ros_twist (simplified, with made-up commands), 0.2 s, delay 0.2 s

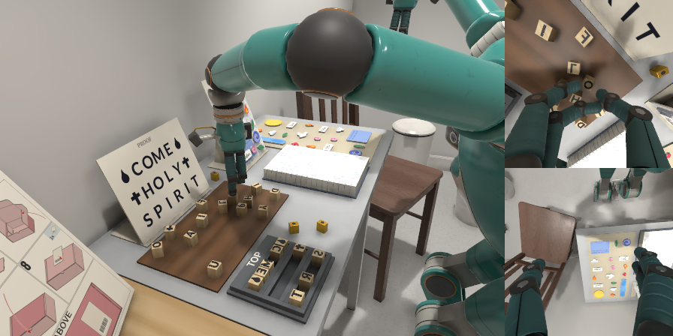R 328 -216 1043, 0 0 -100, 0 100 0, 126, tips 0 -75 146, 12 74 147, -12 74 147. L 556 285 833, 0 0 -100, 65 -76 0, 7, tips 0 19 146, 12 -20 146, -12 11 130. Base. Camera 195 842 1223, 43 -77 -47, -88 -47 -4

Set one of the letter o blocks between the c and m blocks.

right_twist: {linear: {x: 0.000, y: 0.000, z: 0.000}, angular: {x: 0.00, y: 0.00, z: 0.00}}
right_gripper: {position: 0.126}
right_thumb: {thumb_x: 0.000, thumb_y: 0.000, thumb_z: 0.000}
right_index: {index_x: 0.000, index_y: 0.000, index_z: 0.000}
right_middle: {middle_x: 0.000, middle_y: 0.000, middle_z: 0.000}
left_twist: {linear: {x: 0.000, y: 0.000, z: -0.053}, angular: {x: 0.00, y: 0.00, z: 0.00}}
left_gripper: {position: 0.006}
left_thumb: {thumb_x: 0.000, thumb_y: 0.000, thumb_z: 0.000}
left_index: {index_x: 0.000, index_y: 0.000, index_z: 0.000}
left_middle: {middle_x: 0.000, middle_y: 0.000, middle_z: 0.000}
cmd_vel: {linear: {x: 0.000, y: 0.000}, angular: {z: 0.00}}
